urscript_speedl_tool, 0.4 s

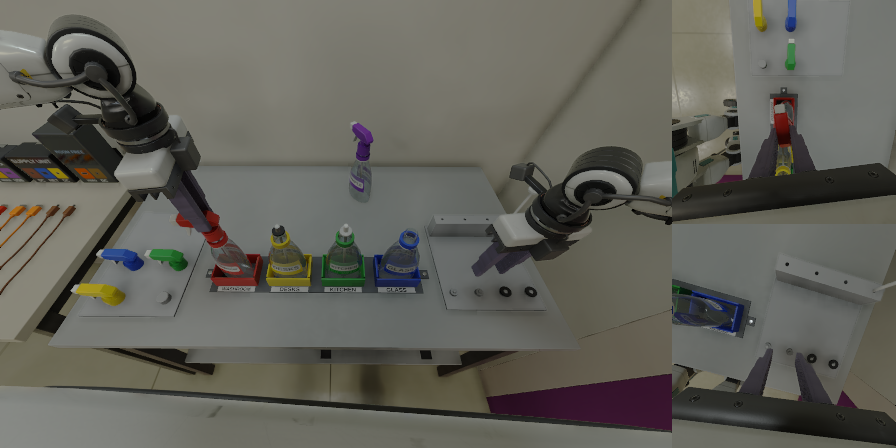R 323 462 245, -1 100 6, 99 0 12, 42. L -243 351 286, 0 100 1, -14 -1 99, 21. Base. Head 3 52. Camera 1324, 0 79 62, 100 0 0

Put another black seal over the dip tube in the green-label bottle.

speedl(in_tool([-0.046, 0.156, 0.118, 0.01, -0.11, 0.06]), a=5) # right
rq_move(172) # right
speedl(in_tool([-0.001, 0.000, 0.001, 0.00, 0.01, 2.01]), a=5) # left
rq_move(233) # left
set_base([0.000, 0.000, 0.000])
set_head([0.00, 0.00])
